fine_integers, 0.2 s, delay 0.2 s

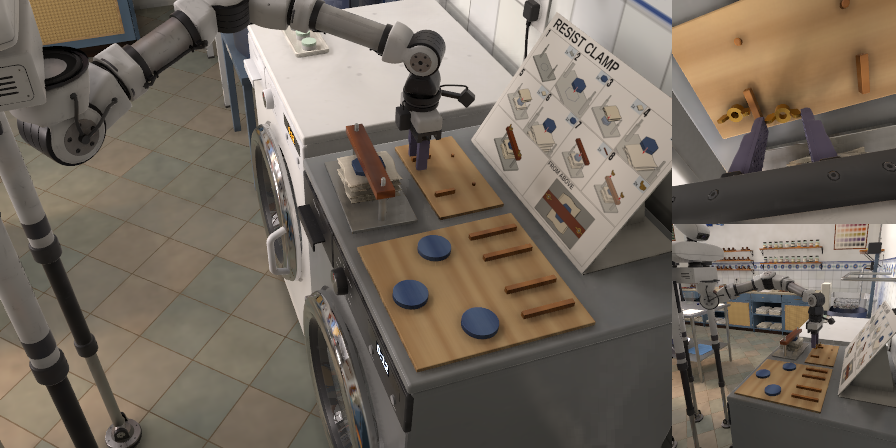R 861 -30 39, 1 0 -100, -11 -99 -1, 38. Base. Camera 352 -1051 848, 24 72 -65, 94 -33 -2
86109,-3039,3937,-31318,1715,-98,3776,0,0,0

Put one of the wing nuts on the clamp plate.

82837,-5794,10214,-31320,1714,-107,2616,-16,-19,0
